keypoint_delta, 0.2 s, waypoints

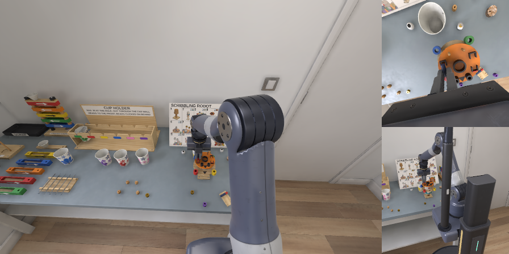R 39 602 475, 0 100 0, 100 0 -3, 9. Base. Camera 1528, 0 65 76, 100 0 0

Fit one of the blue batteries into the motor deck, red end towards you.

R500504500509499499492499500 B500500500
